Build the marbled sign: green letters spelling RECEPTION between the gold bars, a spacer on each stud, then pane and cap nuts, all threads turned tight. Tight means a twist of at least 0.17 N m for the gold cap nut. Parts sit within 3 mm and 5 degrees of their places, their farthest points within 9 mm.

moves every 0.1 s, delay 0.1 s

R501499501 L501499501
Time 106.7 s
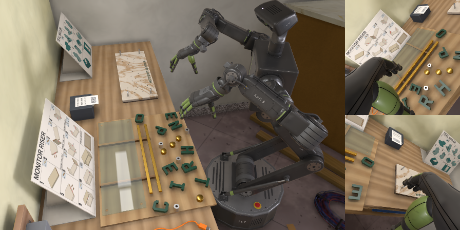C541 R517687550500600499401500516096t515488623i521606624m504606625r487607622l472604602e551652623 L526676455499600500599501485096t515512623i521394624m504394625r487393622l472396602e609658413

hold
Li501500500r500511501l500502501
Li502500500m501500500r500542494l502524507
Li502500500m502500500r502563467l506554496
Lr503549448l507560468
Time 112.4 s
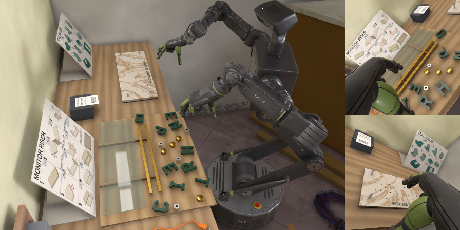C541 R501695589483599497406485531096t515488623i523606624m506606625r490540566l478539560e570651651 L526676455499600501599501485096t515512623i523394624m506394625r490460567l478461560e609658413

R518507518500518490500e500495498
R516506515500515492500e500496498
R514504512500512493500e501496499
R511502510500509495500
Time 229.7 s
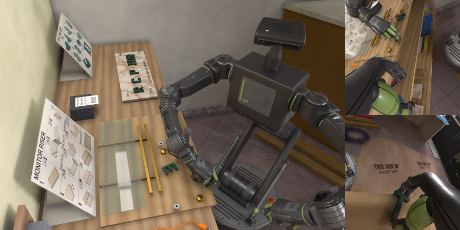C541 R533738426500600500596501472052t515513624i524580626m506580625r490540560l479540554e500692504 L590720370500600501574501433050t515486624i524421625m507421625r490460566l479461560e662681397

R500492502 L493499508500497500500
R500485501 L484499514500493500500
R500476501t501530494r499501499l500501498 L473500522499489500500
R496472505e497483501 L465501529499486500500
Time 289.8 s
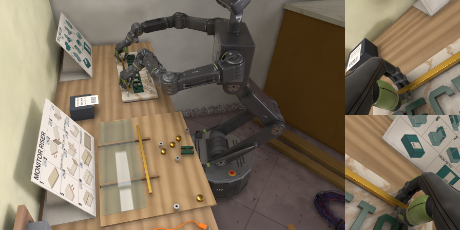C541 R421738665495600499402495480009t515534624i524558625m507559625r490543556l478542551e517689705 L438739590495600499597505522009t515466624i523442626m507442626r490457556l478458551e500690527

Lt500504500i500496500m500495500
Lm500497500
R501497498e497496498 L501497499t500501500i500497500m500498500r500501502l500501501
R501495498 L501496499r500502506l501502505
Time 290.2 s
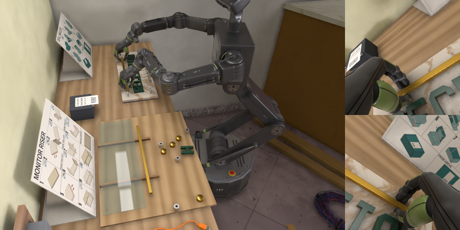C541 R421738666495600499402495480016t515531624i524562625m507562625r490543556l478542551e517688705 L438739590495600499597505522018t515470624i523438626m507437626r490457556l478458551e500690526

R501491499i500501500r500499502l500499501 L501493499r500501504l500501504
R501489499m500501500r500496504l501498505 L501490500r500501507l501502504
R501490499i500501500r500499505l500499503 L501490500l501502503
R501492499t500499500r500499503l501498503 L501492500r500501504l501501503
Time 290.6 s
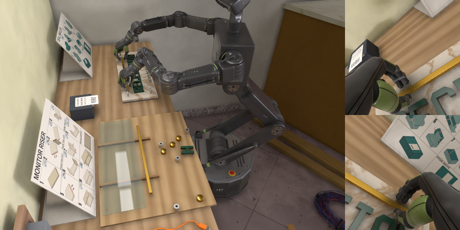C541 R421735666495600499402495480017t515531624i524563625m507563625r490541559l478540554e517686705 L438736590495600499597505522019t515470624i523436626m507437626r490459563l478461556e500689526

Rr500501504l501498503 L501495499r500500502
hold
Rr500501503l500500502 Ll500500501
Rr500500502
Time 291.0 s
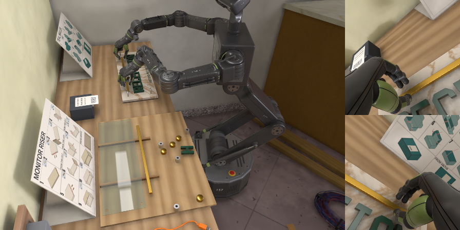C541 R421734666495600499402495480018t515530624i524563625m507563625r490541563l479538558e517686705 L438735590495600499597505522019t515470624i523436626m507437626r490460566l479461559e500688526

Rl500500501
R502498499500500498500r500499501l500500501 L502499500501500498500
R504498498501499496500r500499501 L504499501502499496500
R506497498502499494500 L507499502502499494500e499497503
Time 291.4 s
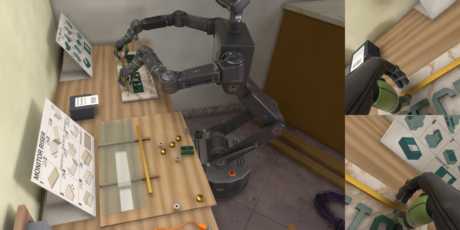C541 R422733665498600499402498479018t515530624i524563625m507563625r490541565l478539559e516686705 L439734590498600500597502523019t515470624i523436626m507437626r490460566l478462559e500688527

R508498499502500492500 L508499503503500492500e499497503
R507499499501500493500 L507500503502500492500e499498504
R506501499501499494500 L505503502501500495500
R504503499 L502505500501500498500
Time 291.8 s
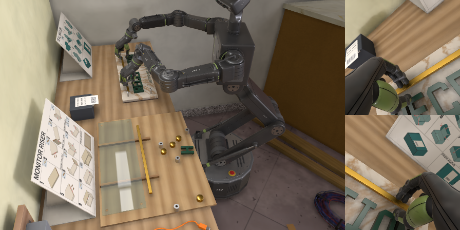C541 R425734665509600501403509478018t515530624i524563625m507563625r490540566l478539559e514684702 L442735592509600503597491523019t515470624i523436626m507437626r490460566l478462559e499688528

R502504499501500499500 L501506499
R502506499 L501506499
R501506499 L502507499i501500500
R501506499 L502505499
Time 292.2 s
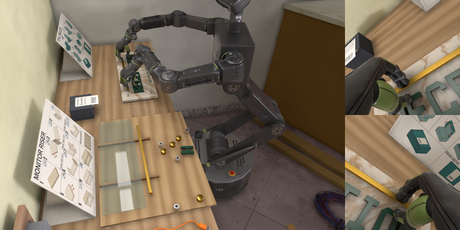C541 R425735665509600502403509478018t515530624i524562625m507563625r490540566l478539559e514685702 L442736592508600504597491523018t515470624i523437625m507437625r490460566l478462559e499688528

R501506500500500499500 L502502499
R502503500i500502501 L502495499m499499500
R502498500 L502487500i500499500
R502491500i501503501m500501501 L501485500
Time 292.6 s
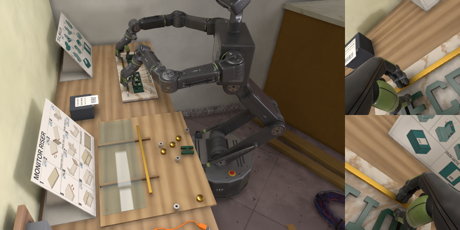C541 R425735665510600502403510478017t515530624i523562625m507563625r490540566l478539559e514685702 L442734592509600504597490523019t515470624i524437626m506436625r490460566l478462559e499687528

R502485500i501503501 L502489499
R502485499i500501500 L502493499m501500500
R502490499i500499500 Li500501500
R501495499
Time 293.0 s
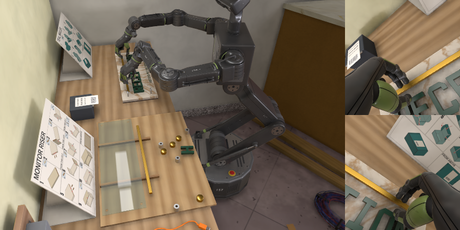C541 R426730665510600502403510478019t515530624i524564626m507564626r490540566l478539559e514683702 L442731592509600503597490523019t515470624i524436625m506436625r490460566l478462559e499686528

hold
hold
hold
R501495499 L501495499
R501491499 L501490499
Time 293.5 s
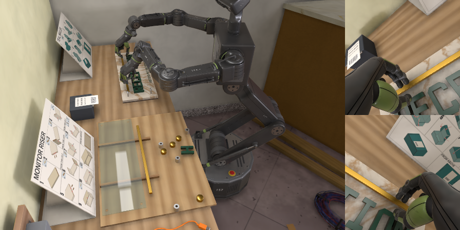C541 R425730665510599502403510478018t515530624i524563626m507564626r490540566l478539559e514683702 L442731592509600503597490523019t515470624i524437625m507436625r490460566l478462559e499686528

R501486499 L501484499
R501483499 L501481499
R501484499 L501483499
R501488499 L501488499
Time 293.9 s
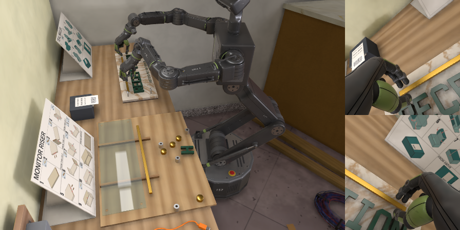C541 R425724665510599502403510478018t515530624i524563626m507564626r490540566l478539559e514680702 L442725592509600504597490523019t515470624i524437625m507436625r490460566l478462559e499683528

L501494499
hold
hold
hold
hold
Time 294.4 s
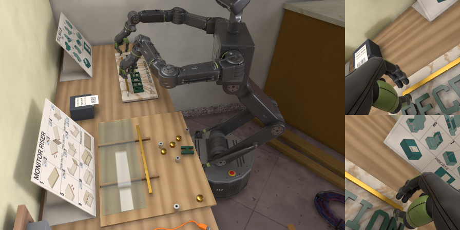C541 R425723665510599502403510478018t515530624i524563626m507564626r490540566l478539559e513680702 L442723592509600503597490523019t515470624i524437625m507436625r490460566l478462559e499682528

B499505501
B496512504
B493521507
R503496496 L502498495 B491530509
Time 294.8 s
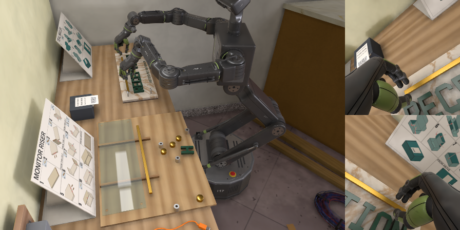C541 R426723659510599501403510477018t515530624i524563626m507564626r490540566l478539559e514680696 L443723586509600503597490524019t515470624i524437625m507436625r490460566l478462559e501682522

B489539511
R501498498 B486545514
B484551516
B482556517
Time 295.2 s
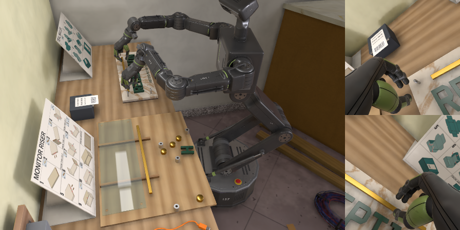C541 R429723633510599502404510473018t515530624i524563626m507564626r490540566l478539559e516680674 L450723560509600504596490528019t515470624i524437625m507436625r490460566l478462559e510682499

B481560518
B480562519
B480565520
B480565520
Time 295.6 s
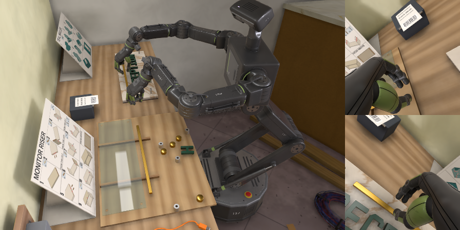C541 R437722596510599503406510468018t515530624i524563626m507564626r490540566l478539559e520680642 L461723525509600505594490533019t515470624i524437625m507436625r490460566l478462559e525682468

B479565520
B480562519
B481560518
B483555517
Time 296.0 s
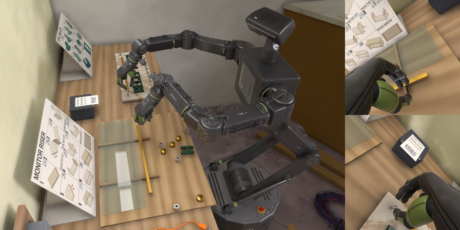C541 R446722559509599504408510462018t515530624i524563626m507564626r490540566l478539559e527680610 L475723490508600505592490539019t515470624i524437625m507436625r490460566l478462559e541682437

B484550516
B486544514
B489537511
B491530508
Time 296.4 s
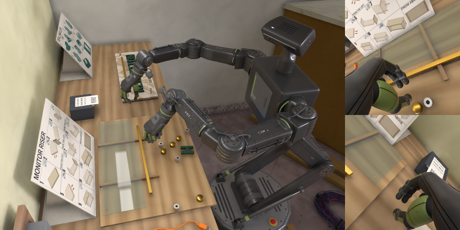C541 R454722533509599504410510459018t515530624i524563626m507564626r490540566l478539559e532680588 L486723465508600506590490543019t515470624i524437625m507436625r490460566l478462559e554682415

B494521506
B496513505
hold
hold
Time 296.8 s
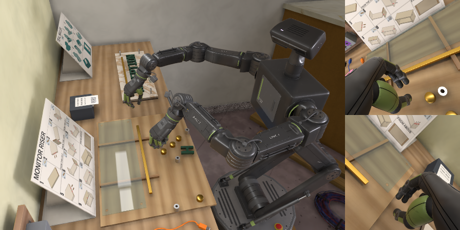C541 R457722527509600504410510457018t515530624i524563626m507564626r490540566l478539559e534680580 L490722459508600505589491544019t515470624i524437625m507436625r490460566l478462559e559682409

hold
hold
hold
hold
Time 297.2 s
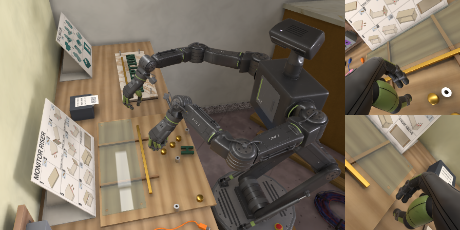C541 R457722526509600504410510457018t515530624i524563626m507564626r490540566l478539559e533680579 L489722458508600505589490544019t515470624i524437625m507436625r490460566l478462559e559682407

hold
hold
R500502496500501501500t500499501i500501500m500501500 L498501492500501500500t500501500i500499500m500499500
R501503493500503501500 L497501484500502501500
R503506488499505502500 L496502471499504502500
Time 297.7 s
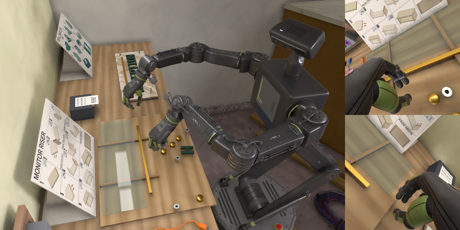C541 R457722525508600504409509458020t515529624i524564626m507564626r490540566l478539559e533680579 L489722456508600505590491543019t515471624i524436625m507436625r490460566l478462559e560683405

R504508483498507504500 L495503460499506503500
R504509480498508505500 L493504453499506503500
R504510479498509505500 L492503450499506503500
R504510480498509505500 L492503450499507504500e518499477
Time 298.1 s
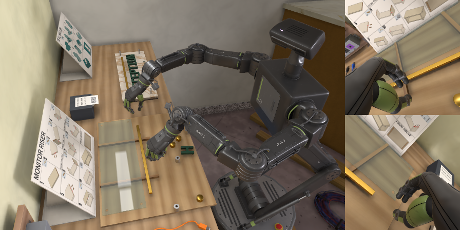C541 R459725518502600501405502468020t515529625i524564626m507565626r490540566l478539559e533682579 L487723439504600503593496536020t515471624i524436625m507435625r490460566l478462559e568685394

R504509483499508504500 L493504450499507504500
R503507487499505503500 L493504451499507504500
R501504491499503502500 L493505455499506504500
R500503495500502501500 L494510466499504503500
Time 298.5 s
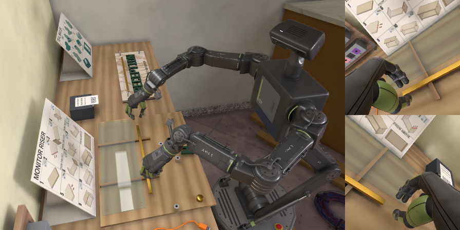C541 R460728512496600498402496478020t515529625i524564626m507565626r490540566l478539559e533684577 L483724417498600501597502526020t515471624i524436625m507435625r490460566l478462559e576686385

Re502496505 L496514479500503501500
L498514490
L499510497
L499506499
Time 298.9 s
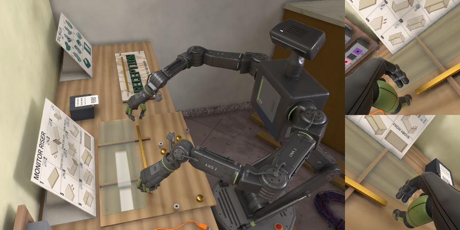C541 R460729511496600499402495480020t515529625i524564626m507565626r490540566l478539559e533683577 L482729409496600500597503522021t515471624i524436625m507435625r490460566l478462559e578688383

L499503499
hold
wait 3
R498501499 L499502499
R497503498 L497503499
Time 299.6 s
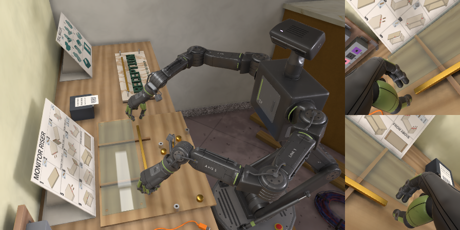C541 R460729511496600499402495480020t515529625i524564626m507565626r490540566l478539559e533683577 L482730409496600500597504522021t515471624i524436625m507435625r490460566l478462559e578689383

hold
hold
R499501499
hold
hold
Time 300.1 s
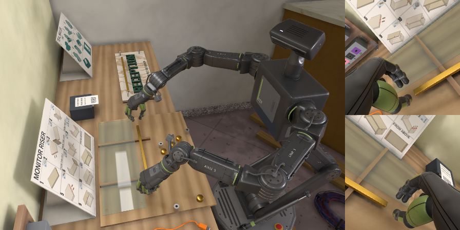C541 R460730511496600499402495480020t515529625i524564626m507565626r490540566l478539559e532683576 L481731409496600500597504522021t515471624i524436625m507435625r490460566l478462559e578689384

R500501497 L499502500
R501502493 L498503503500500501500
R503503487 L498504509
R504505481 L497505513
R505506477 L497506516499500500500
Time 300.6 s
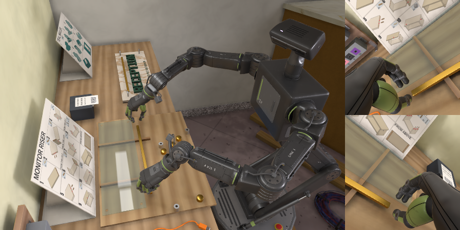C541 R461730507496600499402495480020t515529625i524564626m507565626r490540566l478539559e532684573 L481731412495600500597505522021t515471624i524436625m507435625r490460566l478462559e577690385

R505506477 L497506517
R505506480 L497507515e493499507
R503507484 L497508511
R501508490 L498508506
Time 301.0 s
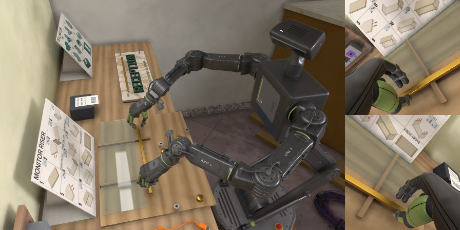C541 R463733499496600499402495479020t515529625i524564626m507565626r490540566l478539559e530685568 L480734420495600499597505522021t515471624i524436625m507435625r490460566l478462559e574690388

R501510494 L499510502
R500509498 L499509500
R499508499 L499508499500499500500
R499506499 L499507498
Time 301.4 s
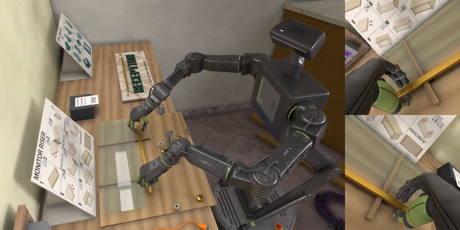C541 R464736497496600499402495479020t515529625i524564626m507565626r490540566l478539559e530687567 L480737421495600499597505522021t515471624i524436625m507435625r490460566l478462559e574692388

R499504499 L499505498
R499502499
hold
hold
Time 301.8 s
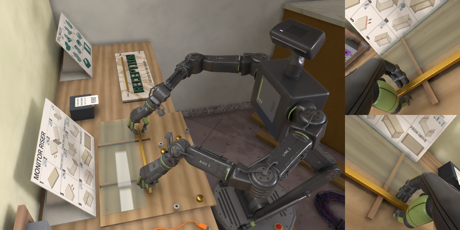C541 R463738497495600499402495480020t515529625i524564626m507565626r490540566l478539559e530688567 L480739421495600499597505523021t515471624i524436625m507435625r490460566l478462559e574692388

R498501498500499500500t500507500i500494500m500494500 L498502499t500495500i500505500m500505500
R497501498 L497502499501500500500
R497501498t500507500i500493500m500494500 Lt500495500i500505500m500505500
Ri500493499m500494499 Lt500496500i500506500m500505500
Rt500505498i499497499m499498499 Lt500501500i500506500m500505500
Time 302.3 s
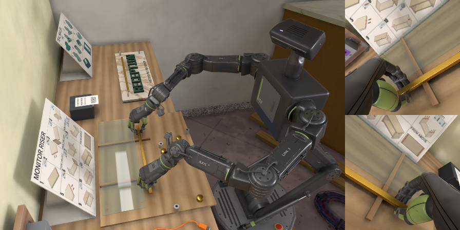C541 R463738497495600499402495479010t515534625i524559626m507559626r490540566l478539559e530688566 L479739421495600500597505523011t515467625i524441626m507440625r490460566l478462559e573693389

Rt501513495i498494497m499495497r500500499l501501499 Lt500497499i499502499m499502499
Rt502521492i498492496m499493496r500500497l501501497 Lt501487496i498504498m499503498r500500498l501499499
Rt502522492i498490496m500491496 L499501499t502479493i498506497m499505497r500500497l501499497
Ri498489496r500500497l501500498 Lt502479492i498509496m500508496r500500497
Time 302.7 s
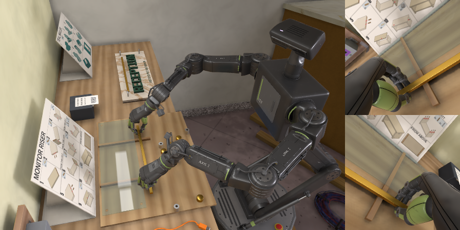C541 R463738497495600499402495479007t515536624i524558625m506558625r490540564l479540557e530688566 L479739421495600500597505523008t515466624i524443626m506442625r490460565l479461558e573693389

Rm499491496r500500497l500500498 Li498511496m500509496r500500497l501500497
Rl500500498 Lt502481493r500500497
Rr500500497l500500498 Lr500500497l500500498
Rl500501498 Lr500500497l500500498
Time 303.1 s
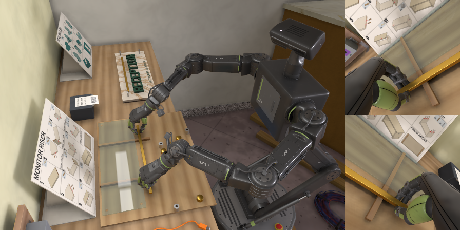C541 R463738497495600499402495479007t515536624i524558625m506558625r490540560l479540554e530688566 L479739421495600500597505523007t515465624i524443626m507442625r490460561l479461555e573693389

Rr500501497l500501498
R499499498 L499500499r500499497l500499498
R499498498 L499498499
R499493499r499501499l500501499 L499494499
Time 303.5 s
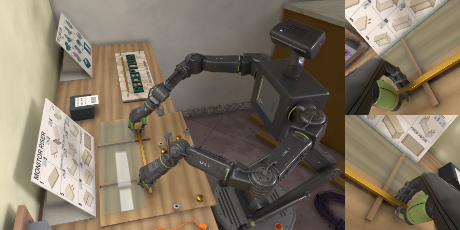C541 R463737497495600499402495479007t515536624i524558625m506558625r490541557l478541552e530688566 L479739421495600500597505523007t515465624i524443626m507442625r490459558l479460552e573692389

R499488499 L499489499
R499482498 L500482499r500499499l500499499
R500478498r500501499 L500478499
R500476498e500484505 L500477499
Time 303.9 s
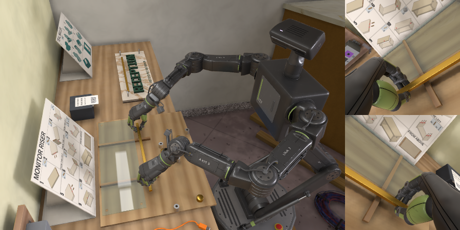C541 R463731497495600499402495479007t515536624i524558625m506558625r490542557l478542551e530685566 L479732421495600500597505523007t515465624i524443626m507442625r490458557l478459551e573689388

R499478499e500485505 L499479499500501500500r499499499e497486501
R499484499 L499485499
R499490499 L499490499
L499497499
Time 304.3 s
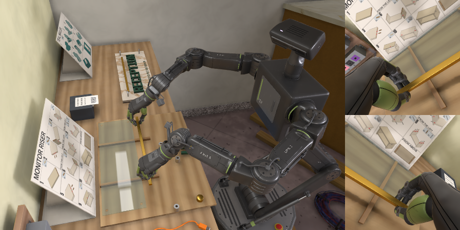C541 R463723497495600499402495479007t515536624i524558625m506558625r490542556l478542551e530680566 L479724421495600500597505522007t515465624i524443626m507442625r490457556l478459551e573685388

R499499499
hold
hold
B500498500
B500492498
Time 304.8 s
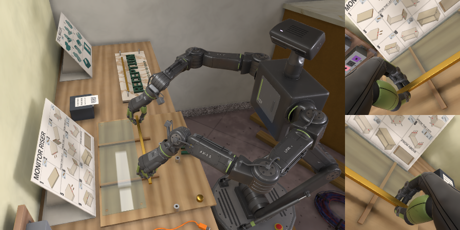C541 R463722497495600499402495479007t515536624i524558625m506558625r490542556l478542551e530680567 L479724421495600500597505522007t515465624i524443626m507442625r490457556l478459551e573685388

R499501499 B500484495
B500475492
B501466490
B500458488
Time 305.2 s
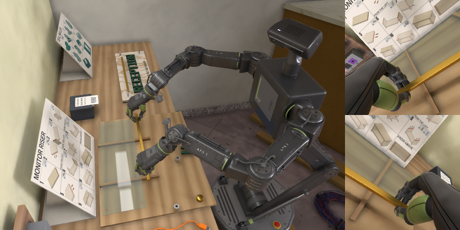C541 R460723505496600500402496480007t515536624i524558625m506558625r490542556l478542551e529680580 L476725430495600501598505521007t515465624i524443626m507442625r490457556l478459551e568685400

B500451486
B499445484
B499441483
B499438482
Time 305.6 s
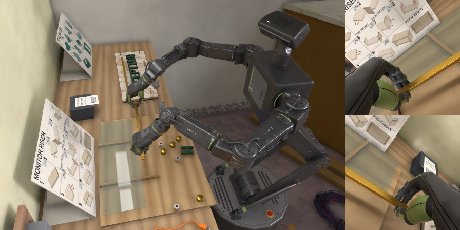C541 R457722536495600499401495485007t515536624i524558625m506558625r490542556l478542551e529680608 L469724459495600500599505516007t515465624i524443626m507442625r490457556l478459551e559685425

B500436481
B500434481
B500434481
B500435481
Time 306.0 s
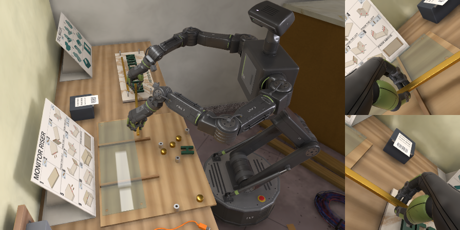C541 R454723573496600499401496490007t515536624i524558625m506558625r490542556l478542551e530680641 L461724496495600501599505511007t515465624i524443626m507442625r490457556l478459551e550685457

B499437481
B499440482
B500445484
B500450486
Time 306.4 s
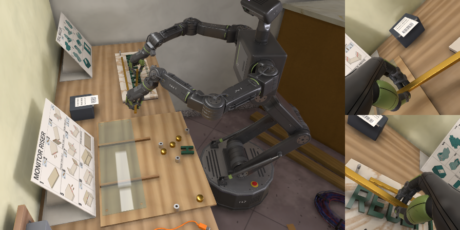C541 R453723610495600499400495496007t515536624i524558625m506558625r490542556l478542551e532680672 L456724533495600500600505505007t515465624i524443626m507442625r490457556l478459551e542685488

B500456488
Lm499510495 B500463490
B500471491
B500480494
